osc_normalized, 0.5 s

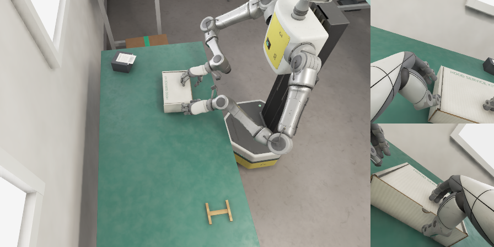R 572 -20 80, 32 -2 -95, 94 -7 32, 62, tips 12 12 134, 25 88 135, 7 92 135, -11 85 132. L 612 143 109, 29 -71 -64, -92 -38 0, 34, tips 14 -26 134, 25 -75 136, 7 -76 135, -11 -76 131. Base. Camera 785 1025 1296, -10 -53 -84, -99 16 1

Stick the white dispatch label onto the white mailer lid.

[0.126, -0.075, 0.355, -0.007, -0.030, -0.020, 0.05, 0.004, 0.031, 0.000, 0.000, -0.037, -0.001, -0.003, -0.026, 0.001, 0.000, -0.032, -0.004, -0.001, 0.001, 0.095, 0.000, 0.000, 0.000, 0.34, 0.000, 0.000, 0.000, 0.000, 0.000, 0.000, 0.000, 0.000, 0.000, 0.000, 0.000, 0.000, 0.000, 0.000, 0.000]
